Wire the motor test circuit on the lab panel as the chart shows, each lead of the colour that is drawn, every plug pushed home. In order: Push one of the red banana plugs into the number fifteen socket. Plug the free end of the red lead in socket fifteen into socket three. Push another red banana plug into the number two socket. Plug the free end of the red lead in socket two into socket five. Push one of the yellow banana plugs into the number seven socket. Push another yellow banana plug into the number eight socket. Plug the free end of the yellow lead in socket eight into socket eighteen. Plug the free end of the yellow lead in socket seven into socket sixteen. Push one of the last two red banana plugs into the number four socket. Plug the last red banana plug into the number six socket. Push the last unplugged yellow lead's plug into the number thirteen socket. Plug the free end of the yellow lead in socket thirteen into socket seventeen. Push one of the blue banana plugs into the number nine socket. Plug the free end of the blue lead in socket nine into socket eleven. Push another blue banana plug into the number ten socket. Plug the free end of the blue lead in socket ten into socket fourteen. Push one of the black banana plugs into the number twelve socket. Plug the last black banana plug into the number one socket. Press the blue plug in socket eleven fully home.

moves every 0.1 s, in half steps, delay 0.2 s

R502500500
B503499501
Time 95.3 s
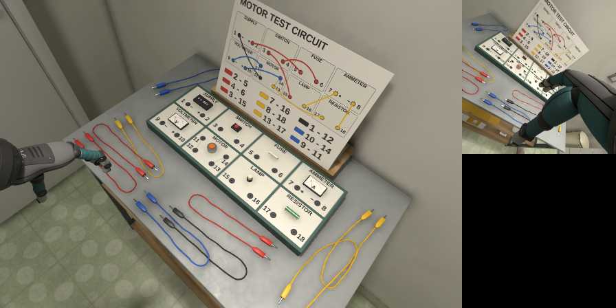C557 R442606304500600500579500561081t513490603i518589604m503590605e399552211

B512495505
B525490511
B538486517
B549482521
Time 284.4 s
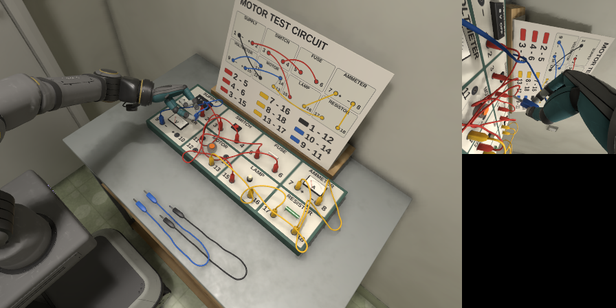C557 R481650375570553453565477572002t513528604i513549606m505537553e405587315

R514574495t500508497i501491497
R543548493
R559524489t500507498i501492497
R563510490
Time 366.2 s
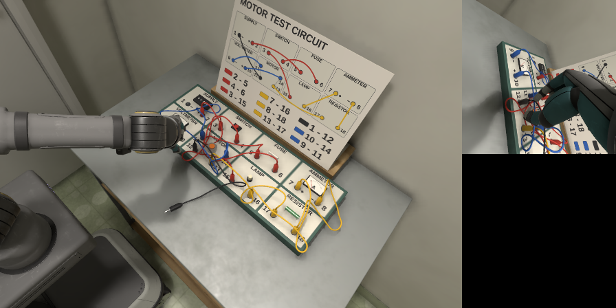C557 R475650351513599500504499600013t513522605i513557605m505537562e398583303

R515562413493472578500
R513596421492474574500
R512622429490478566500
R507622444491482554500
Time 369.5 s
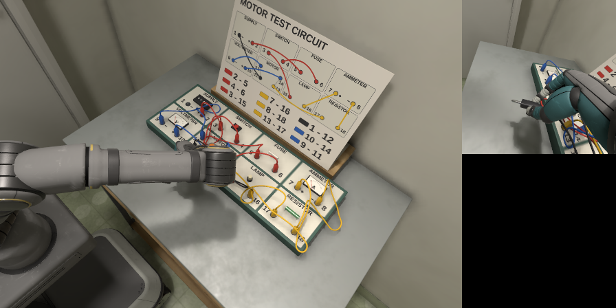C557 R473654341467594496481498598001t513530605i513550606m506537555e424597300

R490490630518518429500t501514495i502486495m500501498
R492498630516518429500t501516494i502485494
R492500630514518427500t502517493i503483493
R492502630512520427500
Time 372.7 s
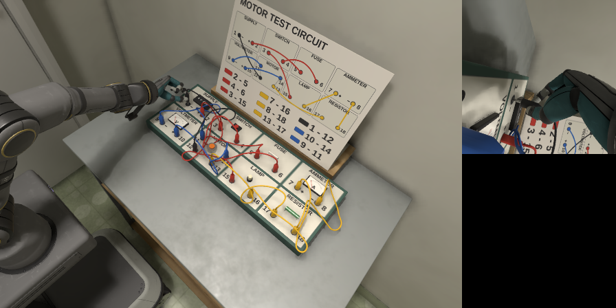C557 R472666407581558504504488599002t514529604i513549605m506538553e414593320

hold
Rt501509498i502490497
R502504500t502511497i502488496
Rt502513496i502487495
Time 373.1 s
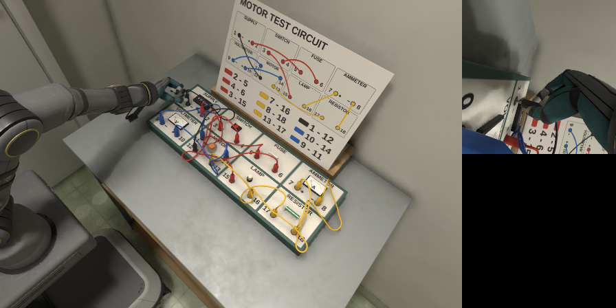C557 R472667407582557504504488599002t513530604i513550605m506538553e415593320

Rt502515495i502485494
Rt503520492i504481491
R502504500t504530485i506471484m500500501
R502506500t505534481i507468480
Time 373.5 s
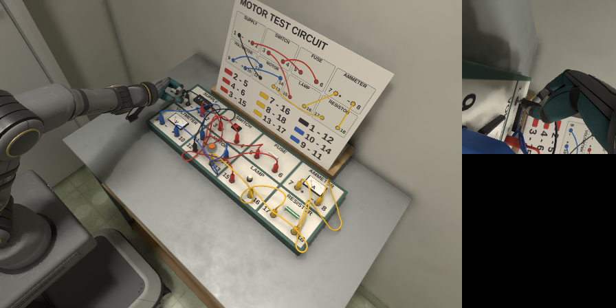C557 R472668407582557504504488599001t513530604i513549605m506538553e415593320

R502512500
R502516500
R500520500i507468480m500500499
R500524500
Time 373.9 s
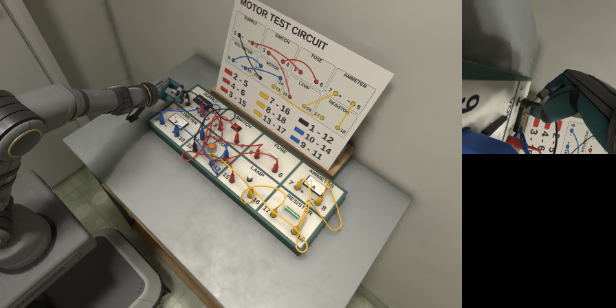C557 R472668407582557504504488599000t513531604i513549605m506538553e415594321

R502528500
R502528498
R502522498
Rt507526488i505474487
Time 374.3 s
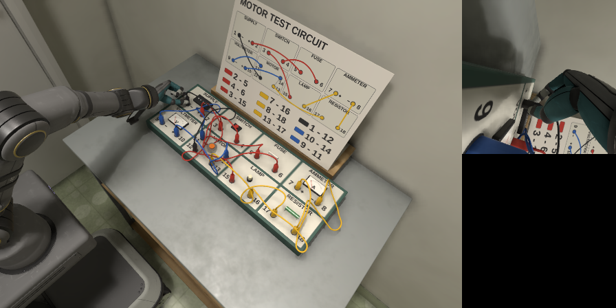C557 R472671407582557504504488599000t511531604i513549605m506538553e417595321

R504506500t504509498i502490497
R504496500t502499501i500500499
R504494500t503498500i500501499
Rt503498500
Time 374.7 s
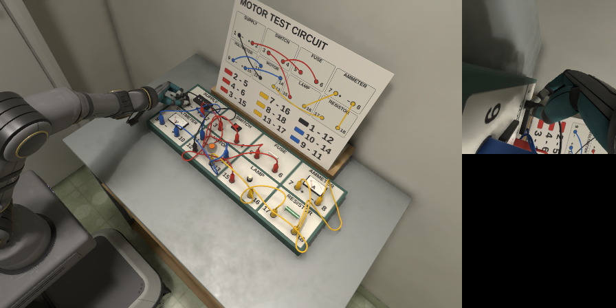C557 R472671407582557504504488599000t508531604i513550605m506538553e417595322

Rt502498499i500502500
R502496500t501493500i500505501m500500501
Rt502492500i500507501m500500502
Rt501494500i499505500m500499506
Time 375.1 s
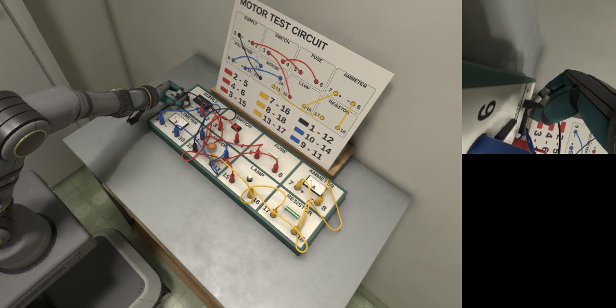C557 R472671407582557504504488599005t511528604i513552605m506538552e417595321

R498496500t501498500i499501500
R484482499m500500505
R466460498i500499500
R446426499502498502500
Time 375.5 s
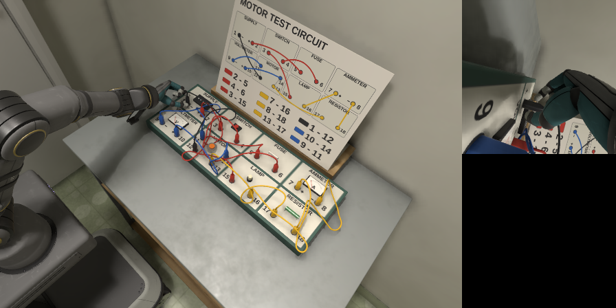C557 R472670407582557504504488599013t512521604i512557605m506537558e416595321

R440398498504498506500m499500502
R470374502511494517500
R512368505520490529500
R560390494529486546500m500500501
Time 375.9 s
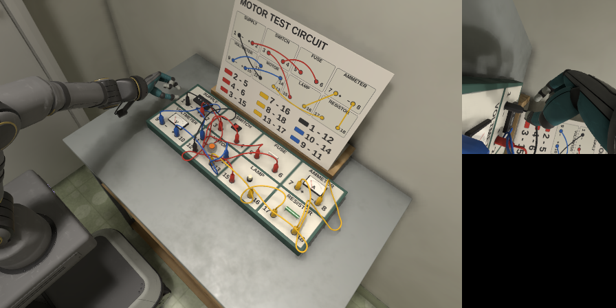C557 R465660407581558505503487599013t512522604i513557605m505537560e408589319

R592424471533486558500t501501500i500498500m500499502
R610460432528492564500t501502500i500497499
R618486399518502565500t502514497i502486496m500500499
R614502373509512559500t500503500i500498500m500501500
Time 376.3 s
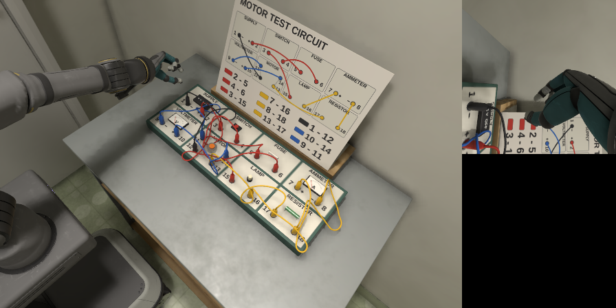C557 R472645407565573519501474597012t512522604i513556605m505537562e402585312

R602514360501520554500t501509498i501491498m500500499
R587524351493526548500t499496502i499505502m500500501
R575532352489530543500t500507498i501493498m500499500
R561548377488526533500t499495502i499506502m500500501
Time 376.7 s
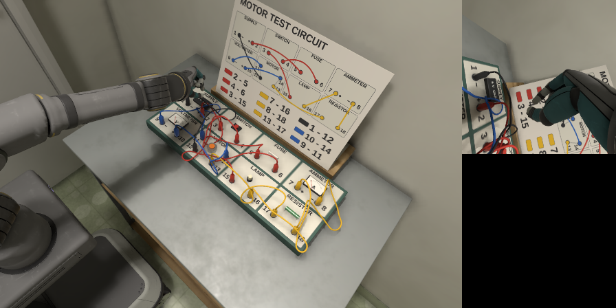C557 R488645389541589520515472595000t513530603i514548604m505537562e410588305

R551566411491520523500
R539580452493512514500
R531586480
R524584497i500501500
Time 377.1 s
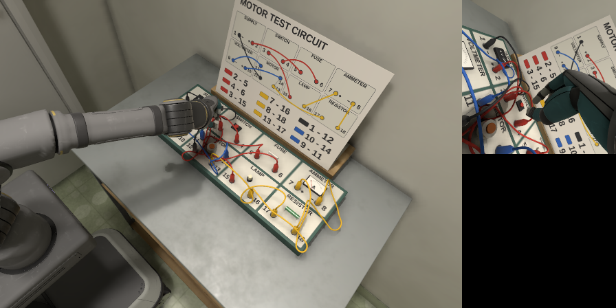C557 R497653371527596510531481593005t512527604i513552605m505537562e413589303

R522576503
R514554505
hold
R504512502
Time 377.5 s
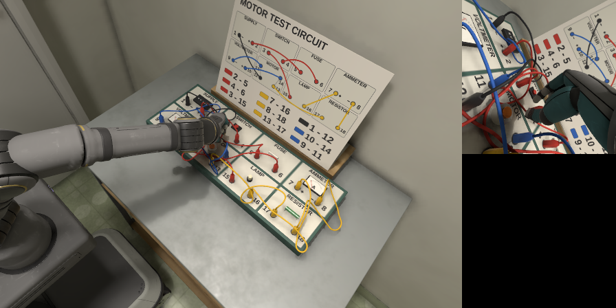C557 R501665369525596509533483593007t512525605i513553605m505537563e420594303

hold
hold
hold
R502506502
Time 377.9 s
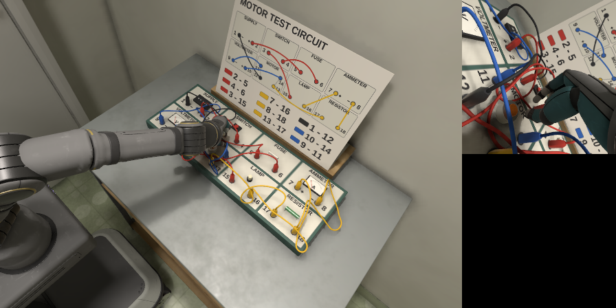C557 R501668370525596509533483593007t512525605i513553605m505537563e423595303

R506514502
R508520504
R508520504
hold
hold
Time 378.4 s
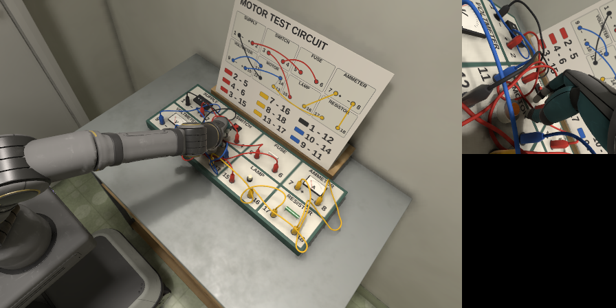C557 R502670370525596509533483593007t512525605i513553605m505537563e424596303

hold
Rt500505500i500497500
Rt500507500i500495500
hold
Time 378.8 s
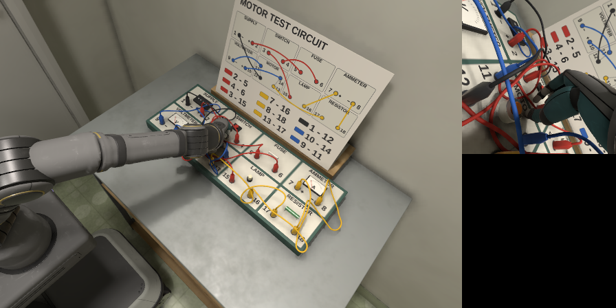C557 R503671370525596509533483593007t512525605i513553605m505537563e425597303

Rt500507500i500494500
Rt500506500i500495500
Rt500506500i501494500
Rt500508499i501493499
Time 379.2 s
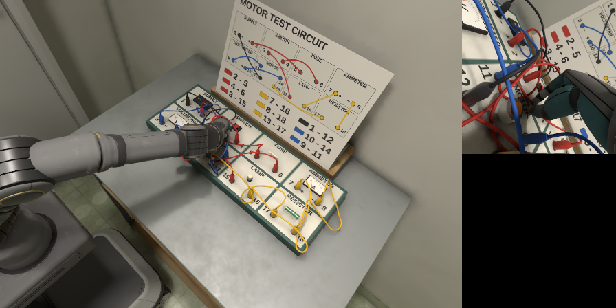C557 R503671370525596509533483593000t512533605i513548606m505537563e425597303

Ri501492498
Rt501510497i502490497
Rt502519493i504482492m500500498
Rt503528488i505474487m500500497
